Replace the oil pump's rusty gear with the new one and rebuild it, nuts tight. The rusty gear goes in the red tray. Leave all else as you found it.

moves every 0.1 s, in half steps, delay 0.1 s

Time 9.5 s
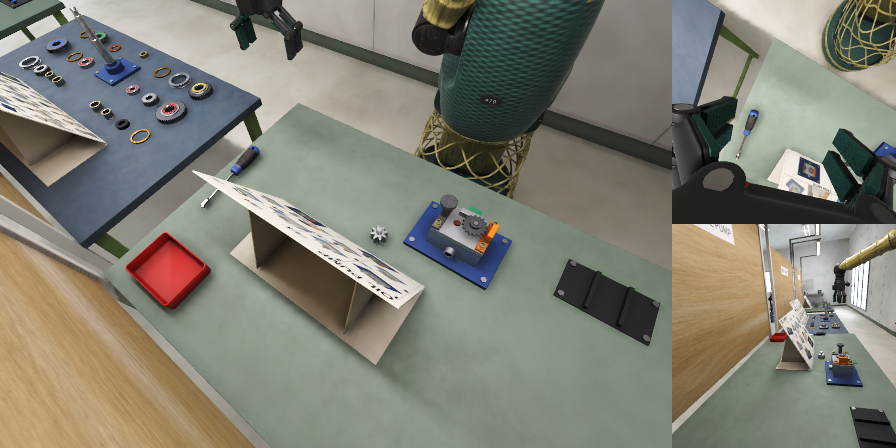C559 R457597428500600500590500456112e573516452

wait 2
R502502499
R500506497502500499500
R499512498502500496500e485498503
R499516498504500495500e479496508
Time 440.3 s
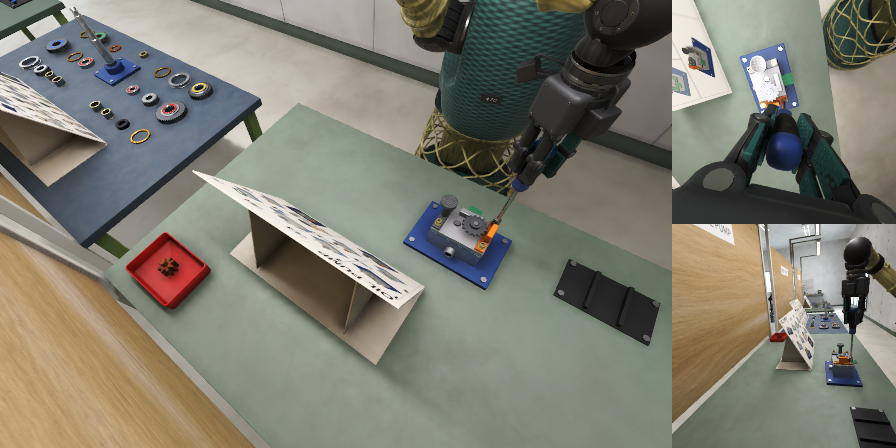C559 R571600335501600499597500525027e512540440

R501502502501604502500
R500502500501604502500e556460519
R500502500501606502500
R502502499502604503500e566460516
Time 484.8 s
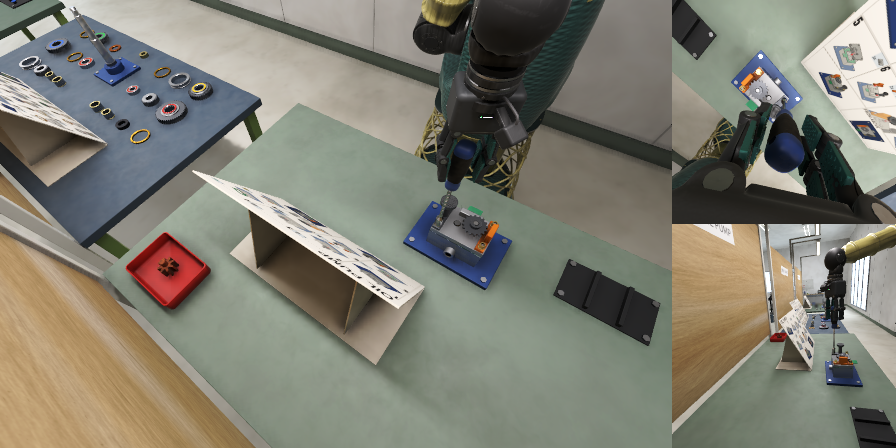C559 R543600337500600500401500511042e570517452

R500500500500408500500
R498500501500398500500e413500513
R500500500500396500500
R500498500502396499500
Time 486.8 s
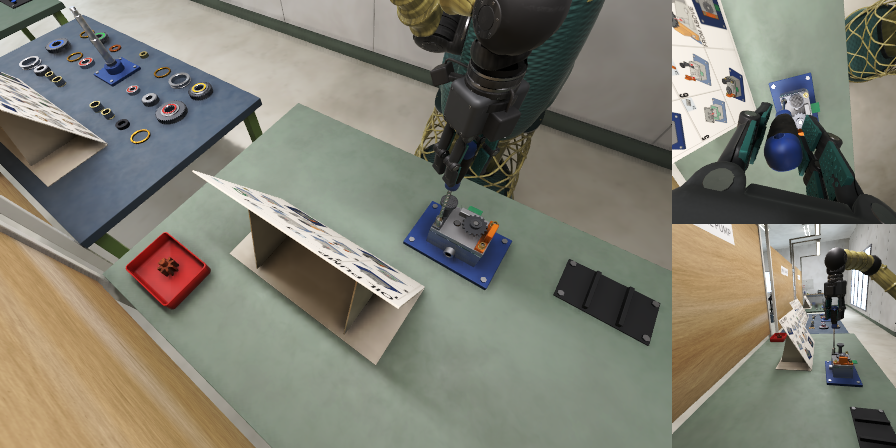C559 R543600337500600500589500546042e500543449

R500500500500398500500e466542483
R501500502500396500500
R500500500500396500500e473540483
R502500499501398502500
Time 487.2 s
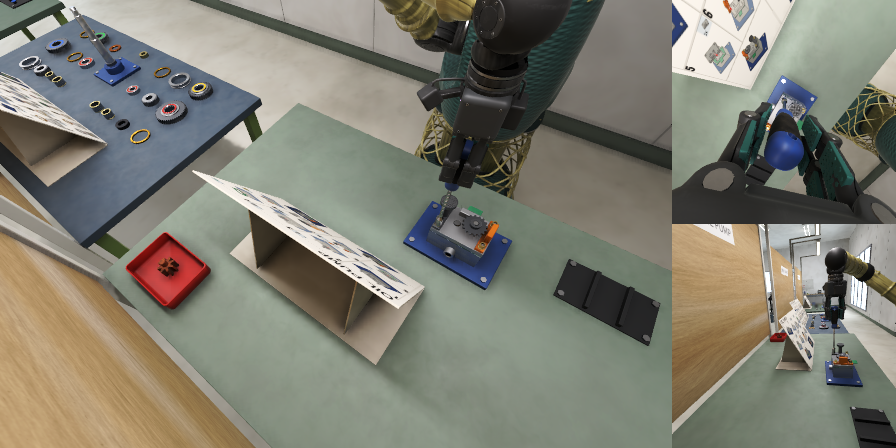C559 R543600337500600500531501595042e492552446

R502500499501420502500e482530486
R501500502500462500500
hold
hold
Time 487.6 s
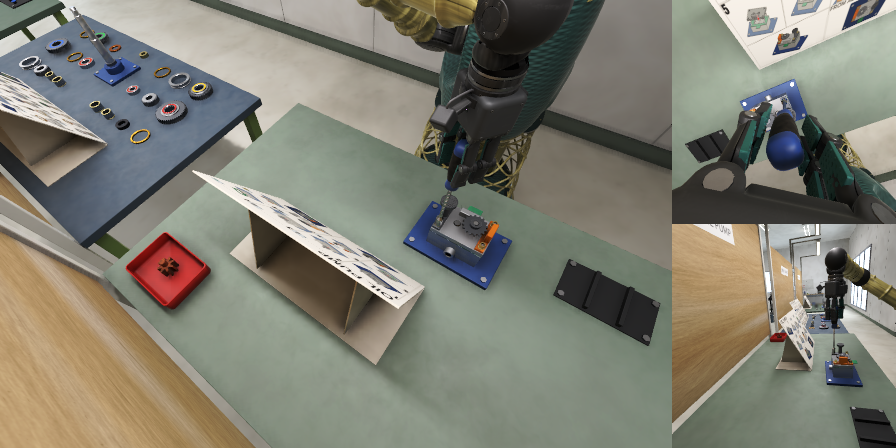C559 R543600337499600500476500597042e488558443

R502500499500500500460
R502500499500500500460
R500500500500500500460
hold
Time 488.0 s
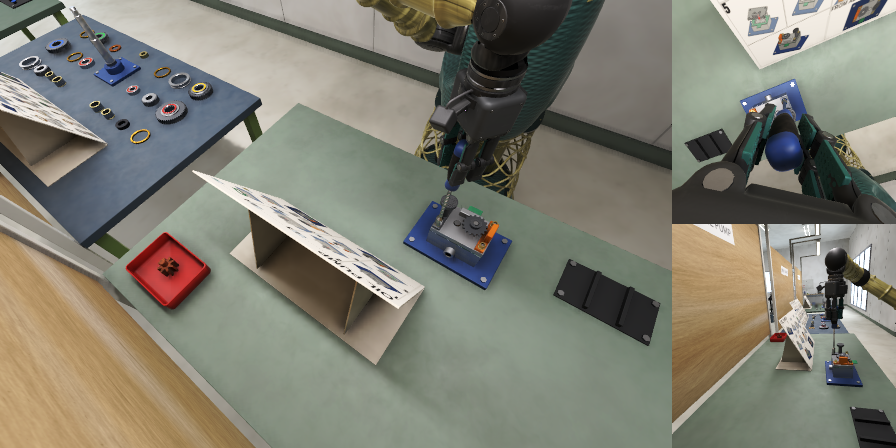C559 R543600337500600500476500597030e488558443

R500498500500508500500
R500498500500544500500
R501500502500582500500e520470510
R503500500501600502500
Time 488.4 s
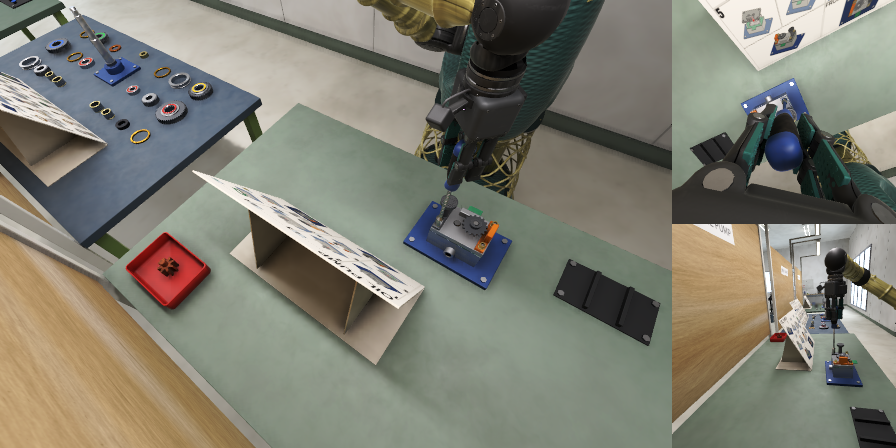C559 R543600337500600500490500600030e489556444

R503500500501602502500e529462513
R502500499501602502500
R500500500500602500500e534462513
R501500502500604500500
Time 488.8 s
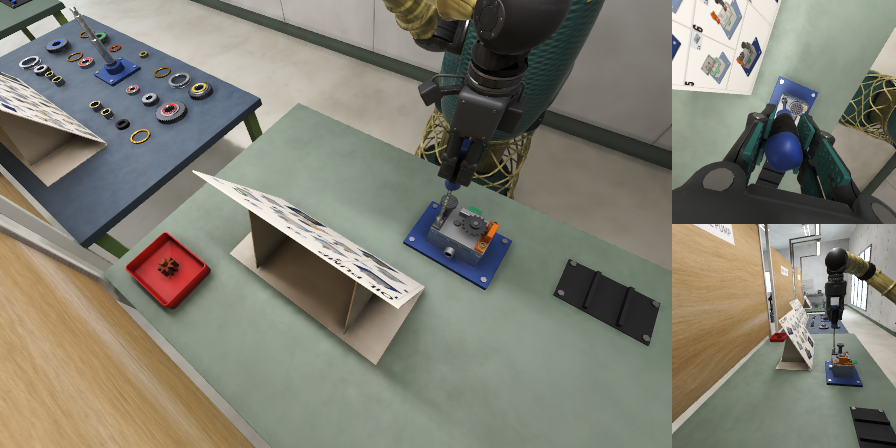C559 R543600337499600499562501579030e495548447

R501500502500604500500e539460514
R503500500502602499500
R502500499502602499500e544462510
R503500500502604499500
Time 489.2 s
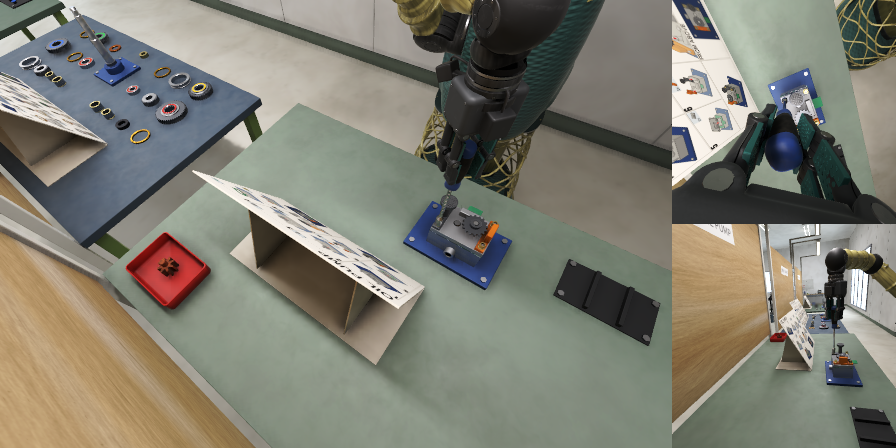C559 R543600337500600499599500513030e503539451

R503500500500604500500e551462510
R503500500500604500500
R502500499500606500500e560462508
R502502499501608502500
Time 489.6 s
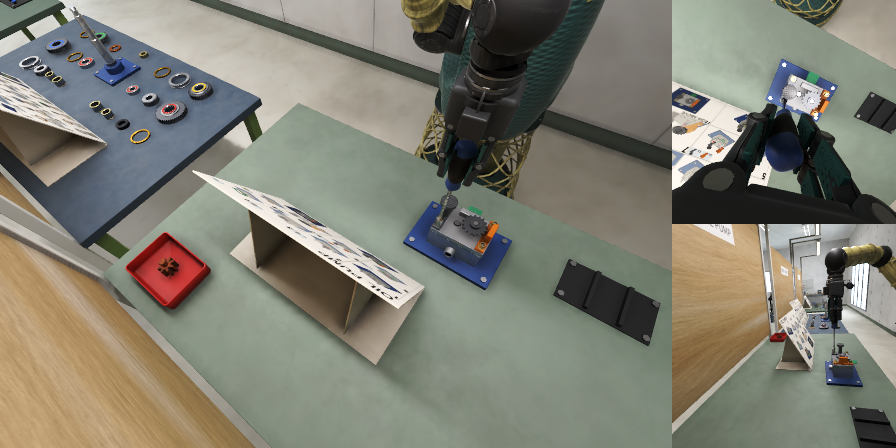C559 R543600337500600500581500441030e514531454

R502502499501608502500e571464506
R503502500500610500500
R500502500500610500500e577470504
R500502500501610502500
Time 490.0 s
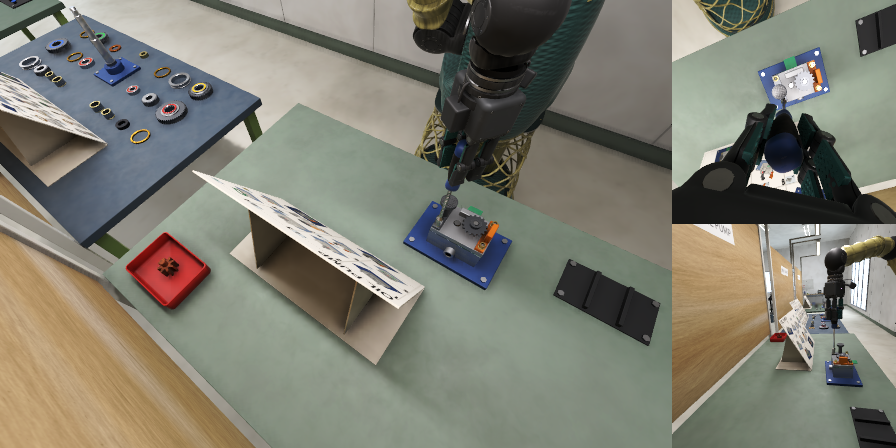C559 R543600337500600500517500401031e528523455

R502502499501602502500e578476498
R503502500501568502500
R501502502501532502500
hold
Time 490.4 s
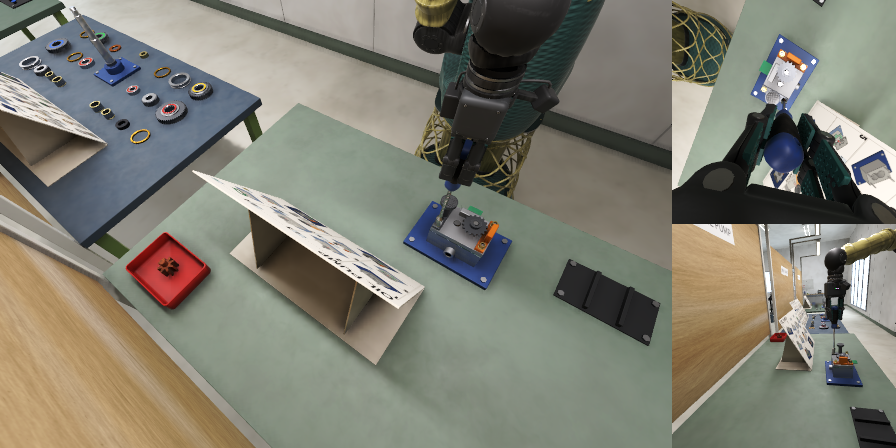C559 R543600337500600500456500410030e541519455

hold
R502502499501494502500
R502502499501480502524
R502502499501482502500
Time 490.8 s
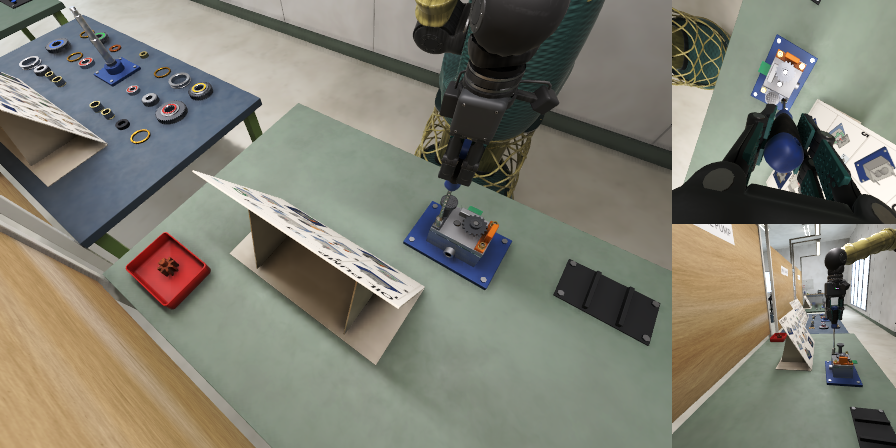C559 R543600337500600500455500411030e541519455

hold
R501498502
R501498502500504500500
R500500500500532500500e520496500
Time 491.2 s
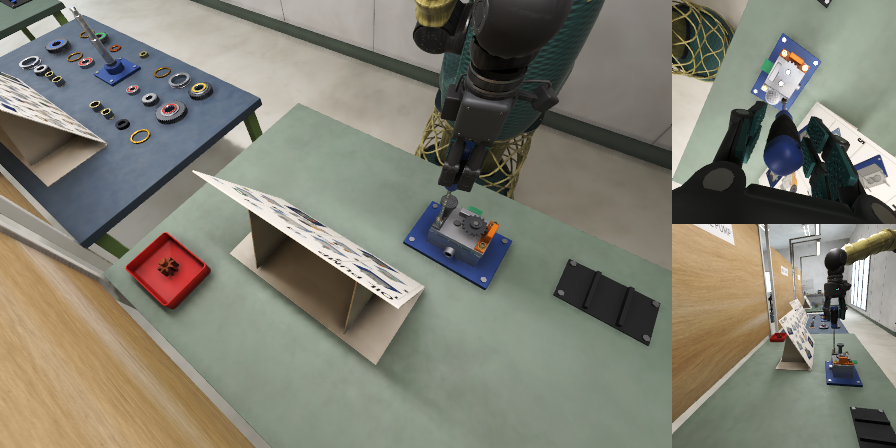C559 R543600337499600500462500407054e540519455

R500500500500560500500
R503498500500574500500
R503498500497572500500e554488500
R500502500487546492500
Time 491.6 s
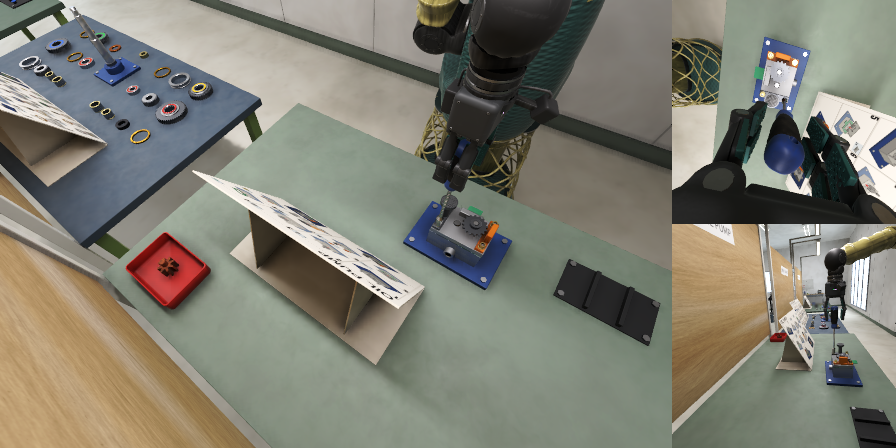C559 R543600337500600500431500428054e549518455

R498504501475516486500
R498504504470504482500
R501502502467502482500
R503504500467502482500
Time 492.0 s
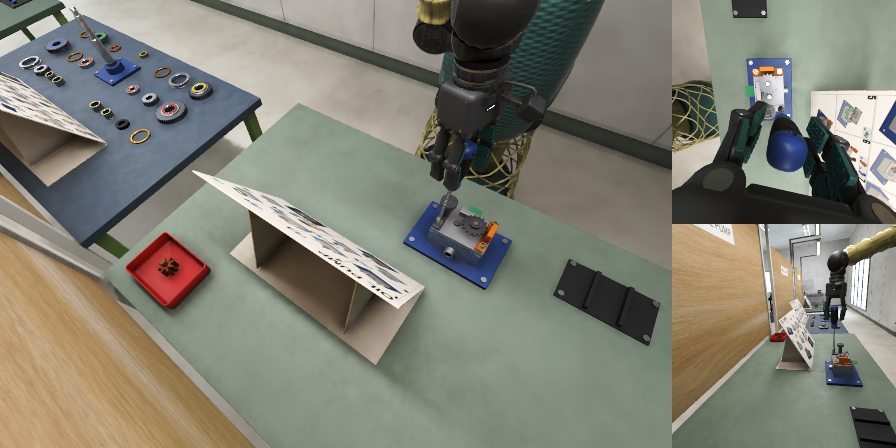C559 R543601337508599485417498445054e547515462

R501504502467502482500
R500502503464502481500e426506561
R501502502464502481500
R500502503467500482500
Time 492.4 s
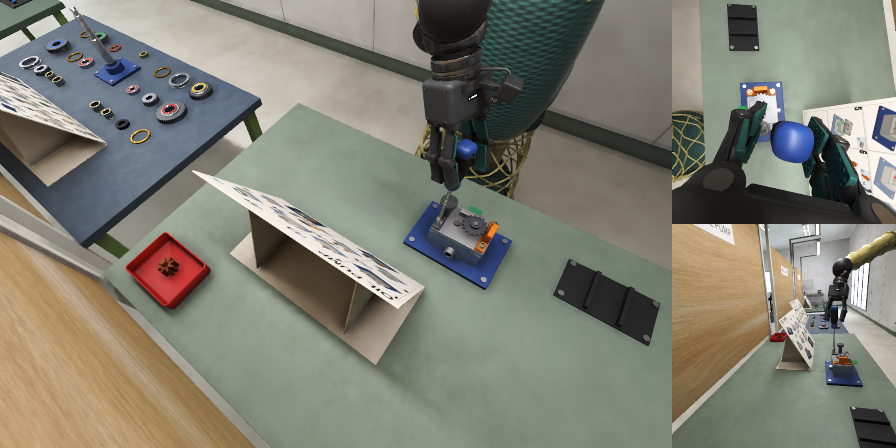C559 R543602337520590461415497448054e534514475

R501502502467500482500
R501502502464502481500
R501502504464502481500
R501502504466502480500
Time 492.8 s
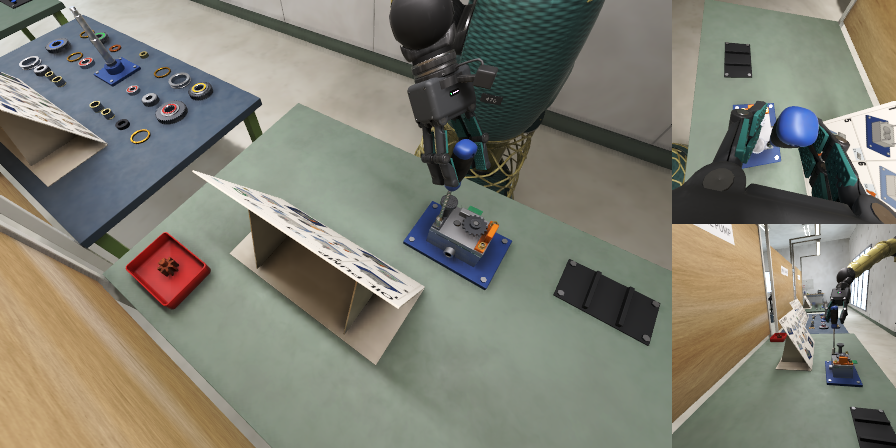C559 R543602337531574440413496450054e516519485

R501502502466502480500
R501502502466502483500
R502502503466502483500
R502500503464502481500
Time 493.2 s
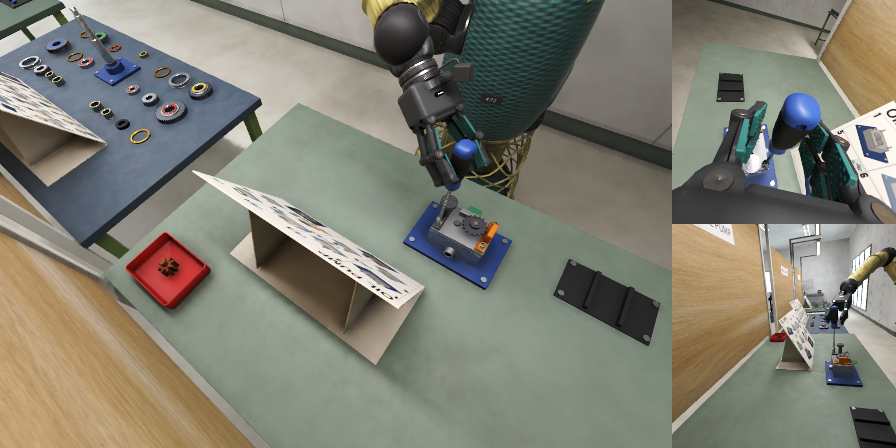C559 R543603338538553424412496453054e494531491

R500502503466502480500
R497502502466502480500
R498500504466502483500e392642497
R498500504466502483500e410636491
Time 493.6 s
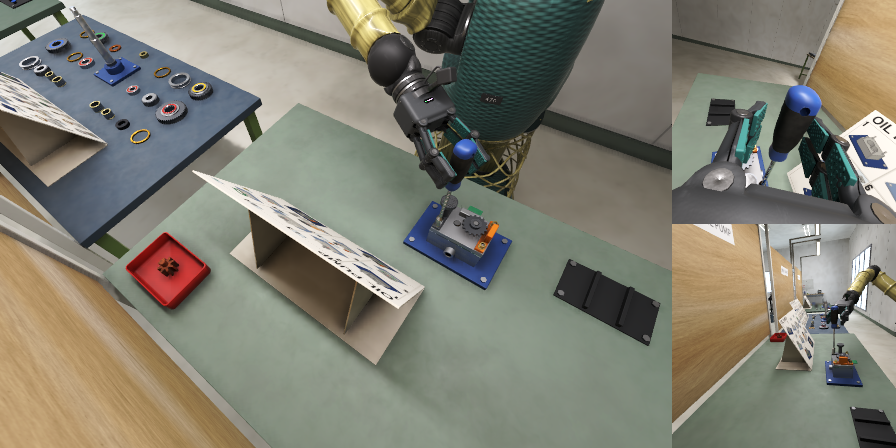C559 R543604338541527413410498456054e469555493

R501498504468500483500e429626487
R498498501480500490500
hold
R504498502
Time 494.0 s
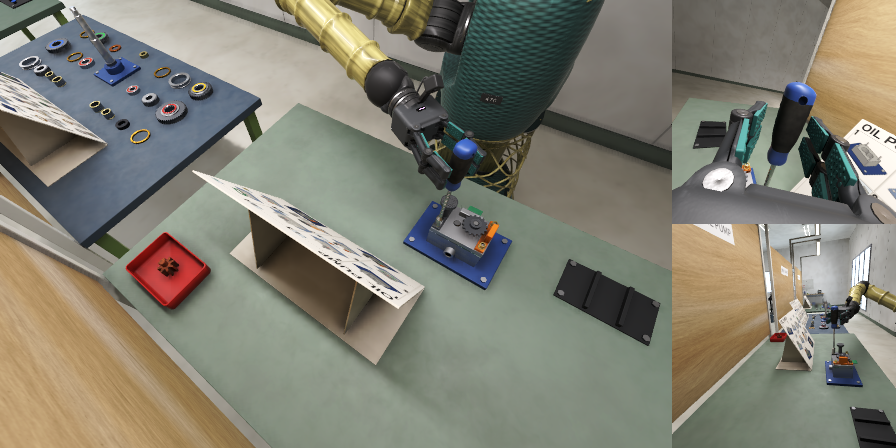C559 R542604339541506409409499459054e456577491

R503500500497500500500
hold
R500500500500500500460
R503498500500500500460
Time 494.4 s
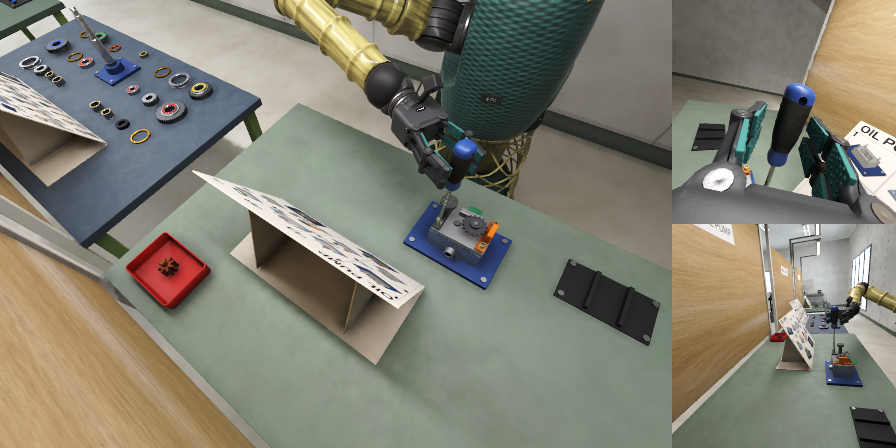C559 R542604339541504409409499458054e455579491

R502500499500500500460
R499502498500500500468
hold
hold
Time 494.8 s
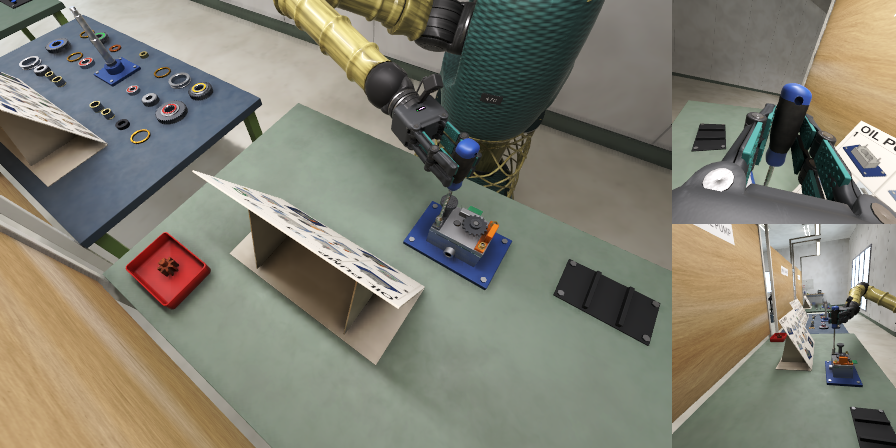C559 R542604339542504409409499458032e455579491

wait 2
R502486499
R500472503500498503500
R490468520500492510500
R476478539501484519500
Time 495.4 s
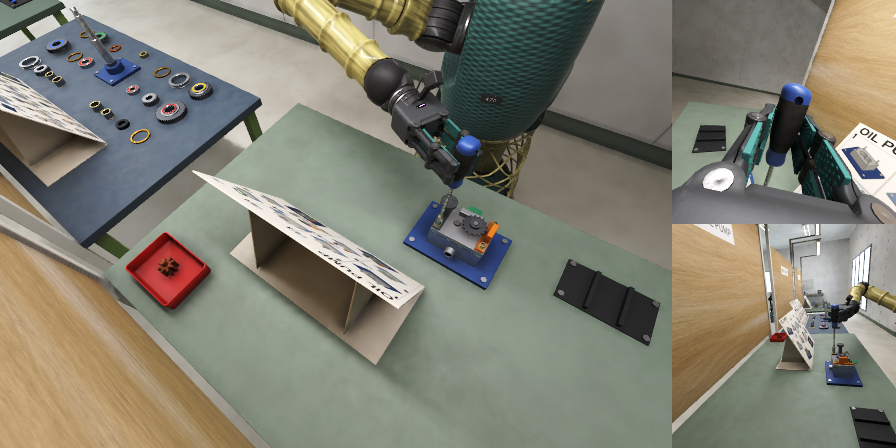C559 R542601339542504409409499458032e455577492

R467490553502478523500
R461500563503474528500
R458508568502472530500
R457512570502472530500e477564564
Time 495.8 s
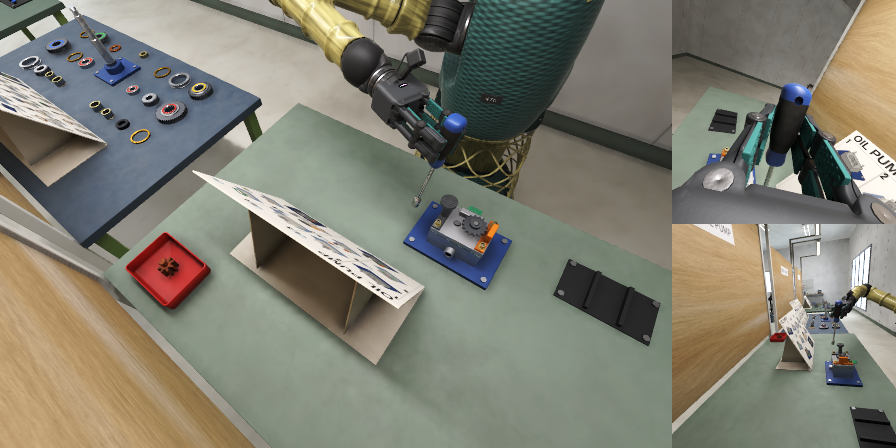C559 R536599350553513416418485445032e452583505

R458518572502472530500e481562558
R457520573505472531500e485554555
R456522576505472531500e491544553
R455526577504472529500
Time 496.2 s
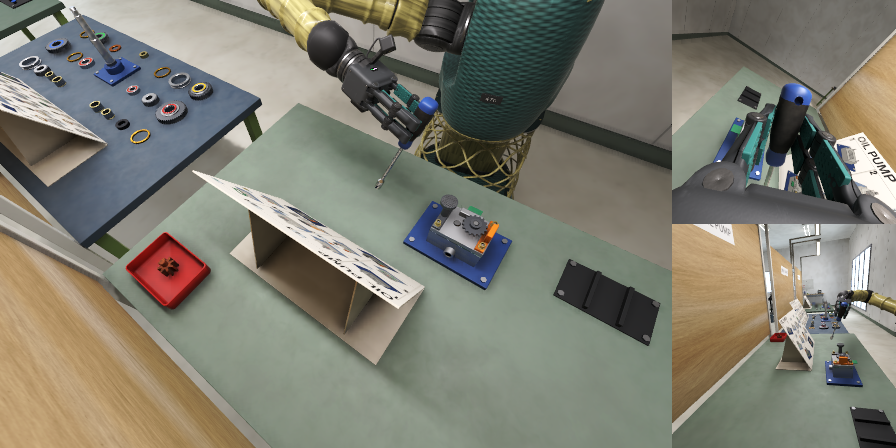C559 R526602365564528429436470430032e448596519

R453528581502472530500
R449528584503472532500
R448530585505472531500
R446532583505472531500
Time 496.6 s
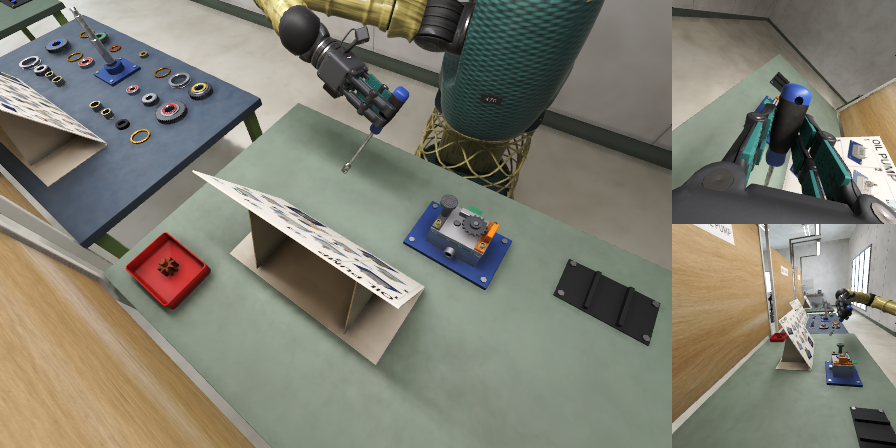C559 R515608383569544443459459419032e447604531

R445534584505472531500
R443532585505472531500
R442532584504472529500
R440534581504474529500
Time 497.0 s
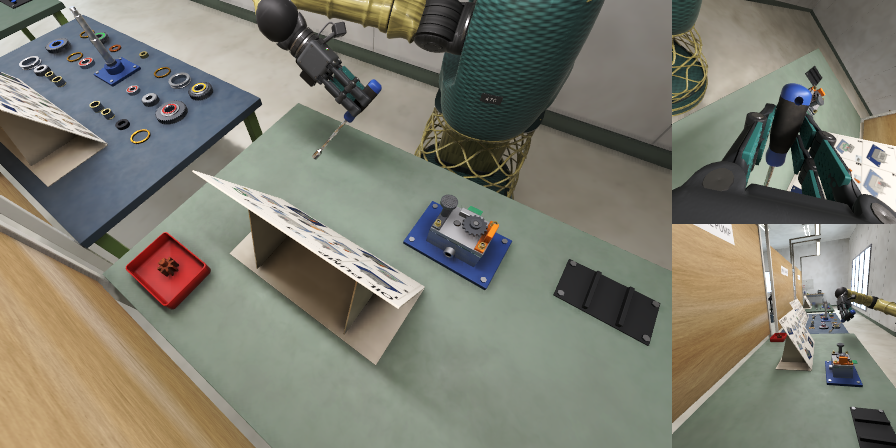C559 R503615402568560458485455412032e448612541

R436538578505472531500
R431540572505472531500
R423542561505470534500
R416544548506470535500
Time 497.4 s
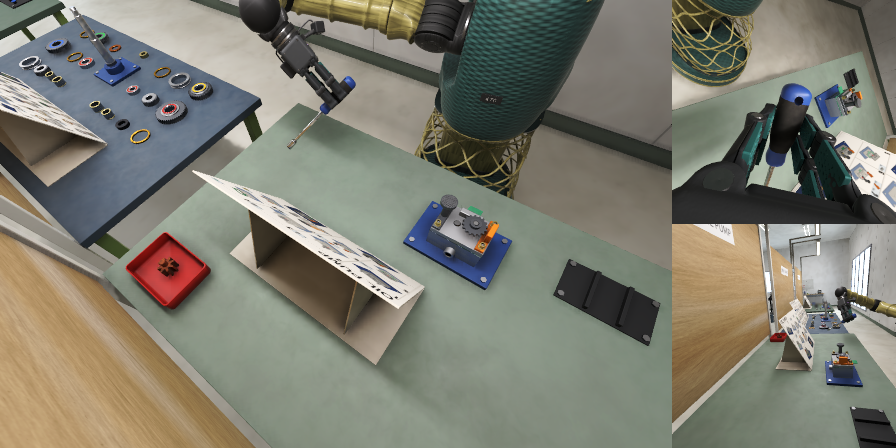C559 R488623419560574471512456411032e449619549

R411548530506470535500
R406548513504468536500
R405548495504468536500e491484467
R407546481506472535500e490478458
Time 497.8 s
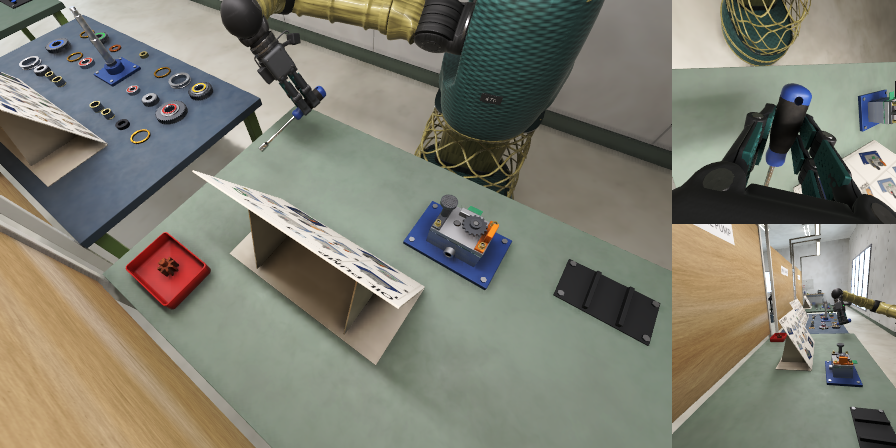C559 R469634426545588485542464417032e449620549

R408546468505474534500e491468457
R407542461502474533500e492468454
R410542457501474532500e492470451
R410544457502474530500
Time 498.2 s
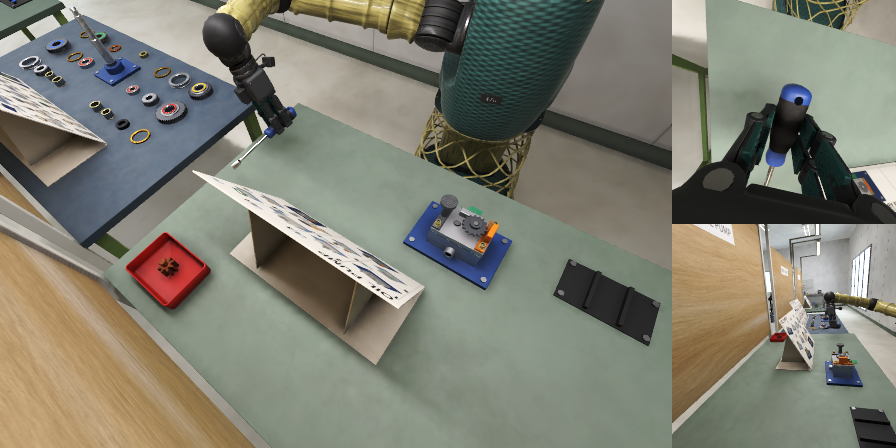C559 R448644420526596495565479427032e447614540

R411546458502476530500
R417548461500478527500
R433548469501482522500
R455546478499488516500
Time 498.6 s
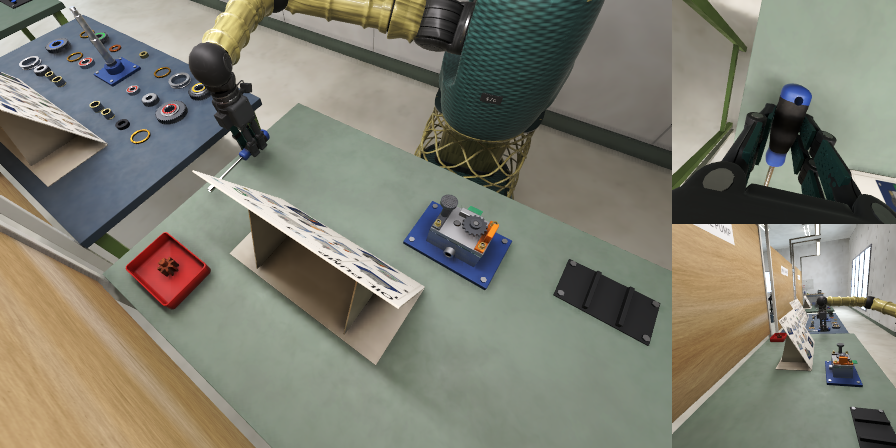C559 R429654412507600500579494440032e446609530

R478536486500494510500
R495526496
R502514499
R502504499498500501500
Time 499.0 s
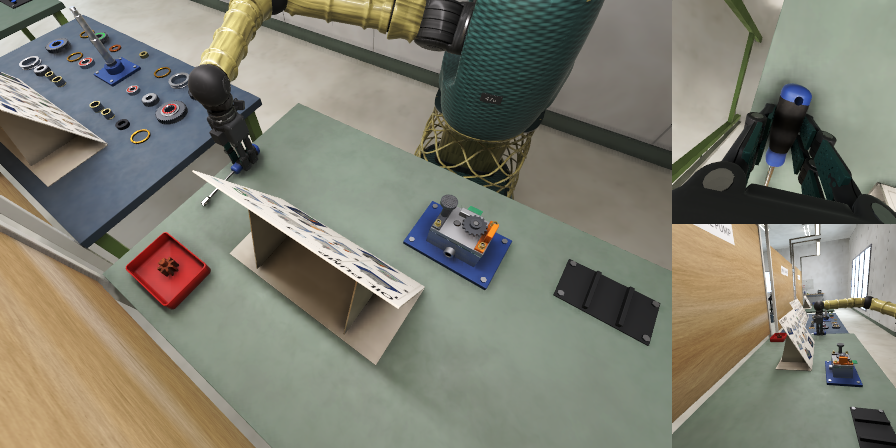C559 R423663409500600501583500444032e445609526

hold
hold
R502504499500500500524
hold
hold
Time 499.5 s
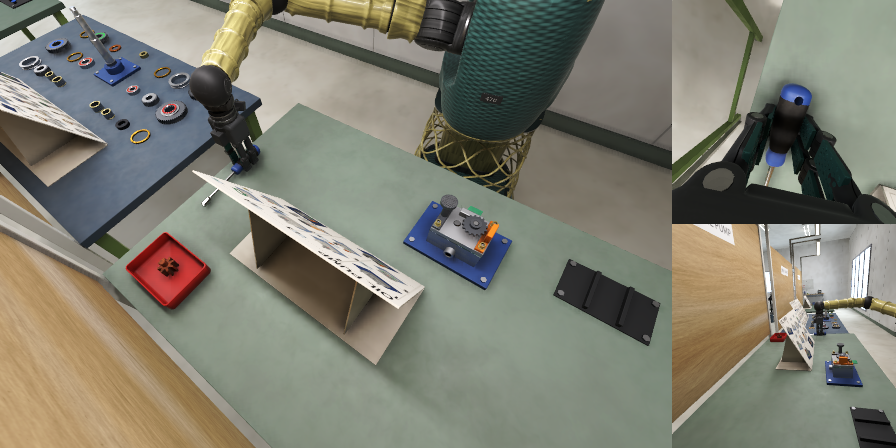C559 R423663409500600500583501444032e445609527

hold
hold
hold
R502498499
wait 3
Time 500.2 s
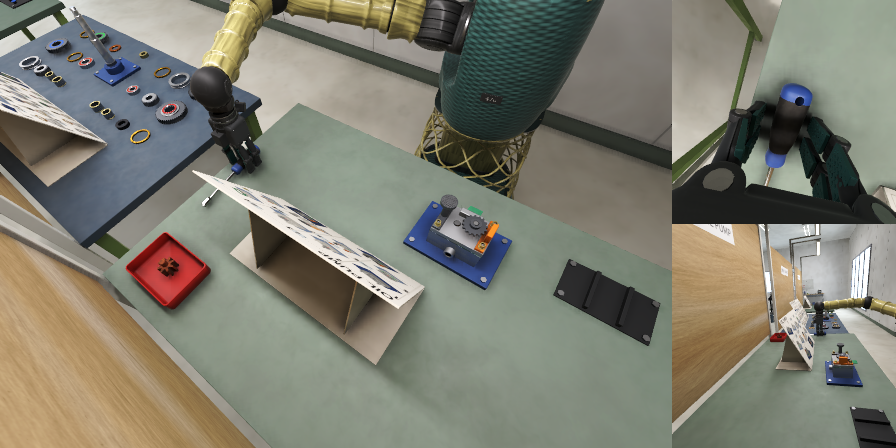C559 R423663408500600500583500444056e445609527

hold
R502498499
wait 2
R504476502
R508450504e502496506
R516422508
R522410514500500500500
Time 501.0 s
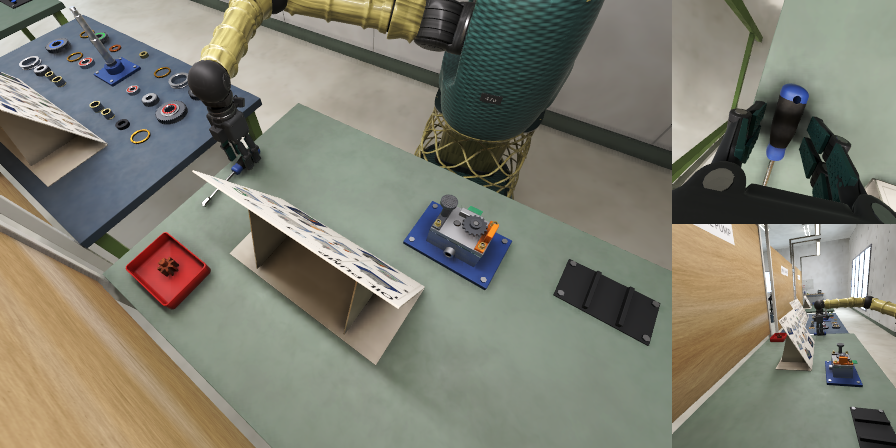C559 R423658409500600500583500444056e445608527

R526402516
R527402517500500500540
R529402516500500500540e506478501
R530402518502500499540e506478501
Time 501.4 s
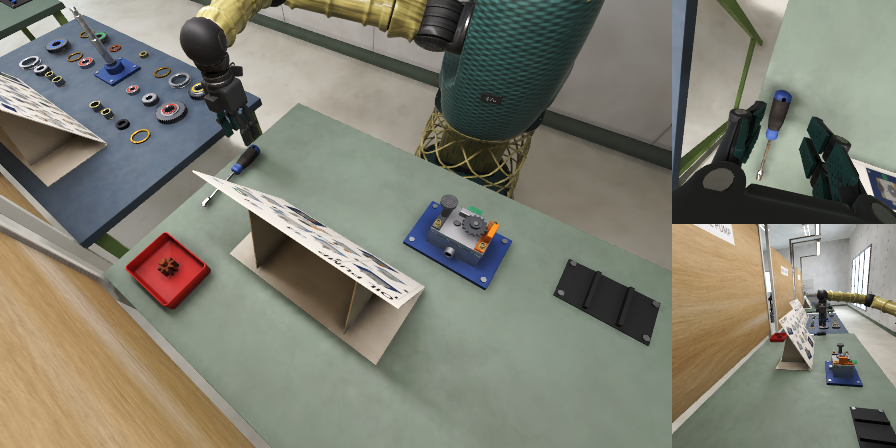C559 R428638412500600499583500444057e447604529

R531404519502500499538e507472500
R531406519e509470499
R529426516e507478500
R522452514
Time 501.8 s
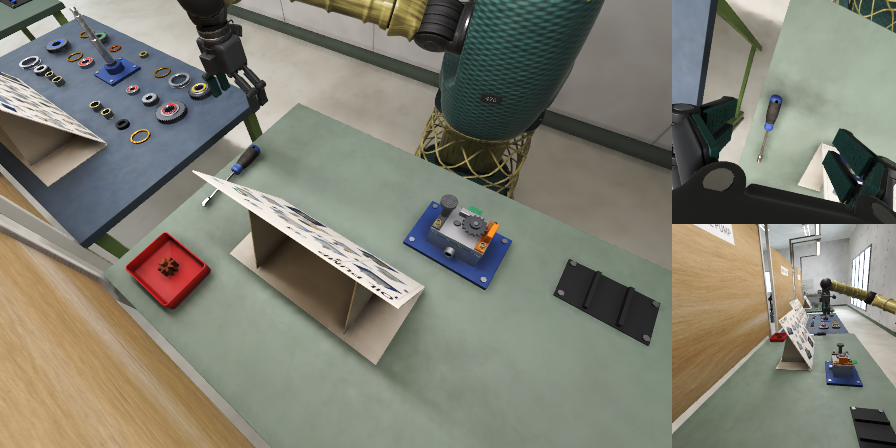C559 R435617416500600499583500444112e448599530

R512476506
hold
hold
hold
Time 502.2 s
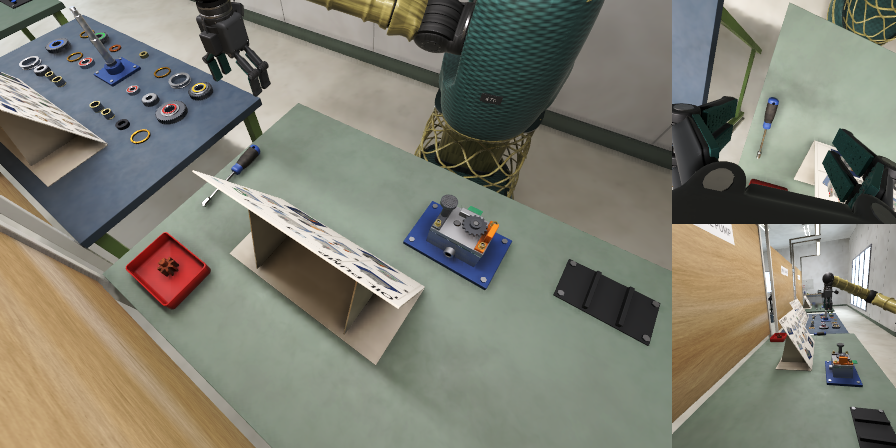C559 R437611418500600499583500444112e449597530

hold
hold
hold
hold
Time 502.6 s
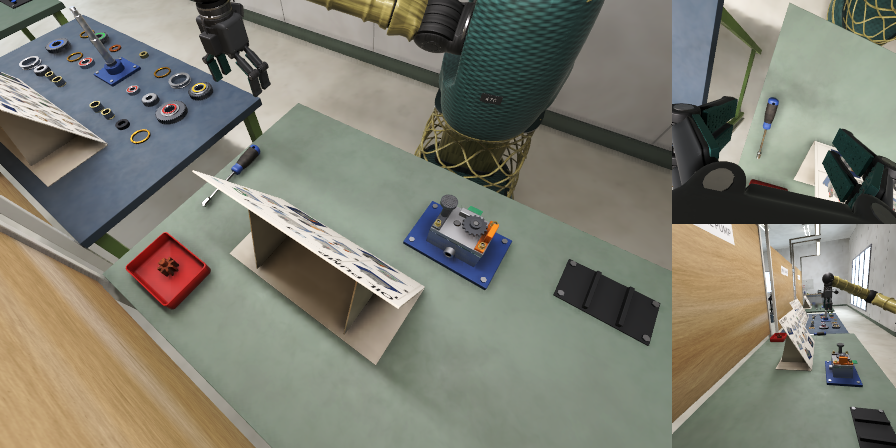C559 R437611418500600500583500444112e449597530

R503498500
hold
hold
hold
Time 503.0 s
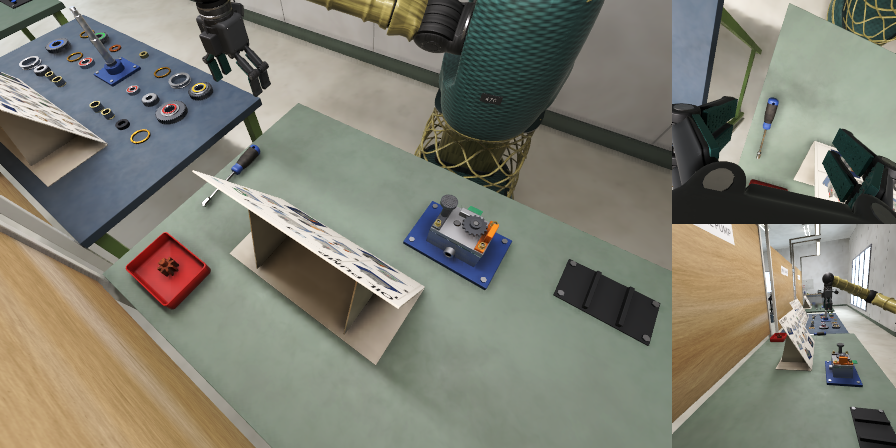C559 R438611418500600500583500444112e449597530

done
